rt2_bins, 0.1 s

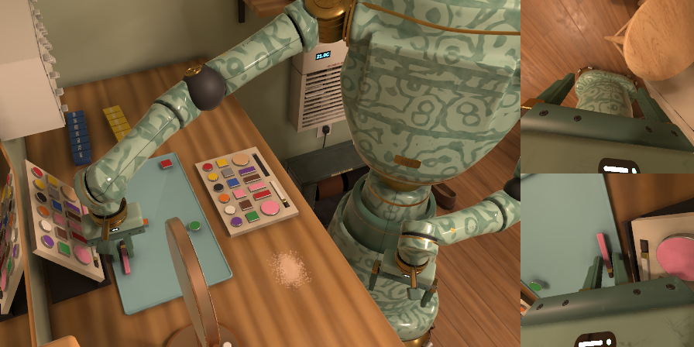R 571 -512 824, 0 0 -100, 65 -76 0, 19. L 346 60 667, 0 0 -100, 0 -100 0, 110. Base. Camera 1029 -32 1651, -67 -25 -70, -36 93 1

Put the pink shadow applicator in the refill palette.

0 128 128 128 128 128 128 211 128 128 128 128 128 128 0 128 128 128
